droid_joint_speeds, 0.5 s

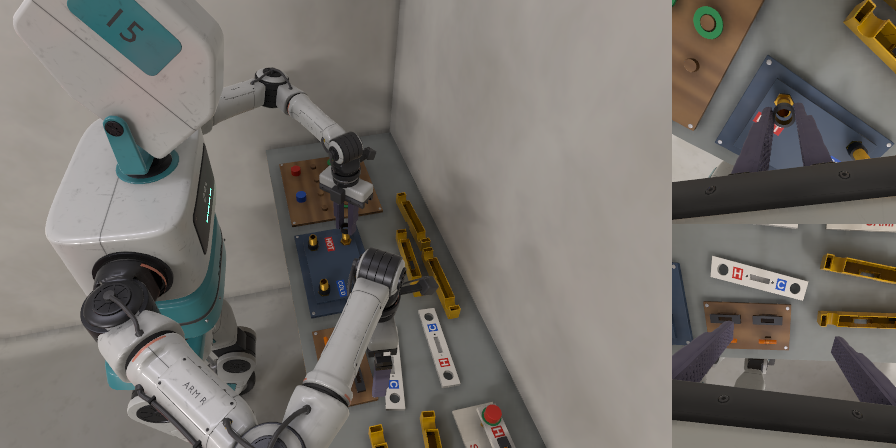R joints 91 51 -87 111 -88 93 -119, 426 -217 167, 0 0 -100, 0 -100 0, 128. L joints 73 49 -83 110 -103 88 -71, 425 210 68, 0 0 -100, 75 -66 0, 27. Torso joints 388. Base. Camera 325 -643 991, 6 68 -73, 99 -10 -2

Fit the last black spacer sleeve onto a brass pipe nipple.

[0.00, 0.00, 0.00, 0.00, 0.00, 0.00, 0.00, 0.00, -0.02, -0.01, -0.01, -0.01, -0.02, -0.02, 0.00, 1.00, 0.000, 0.000, 0.000, 0.000]
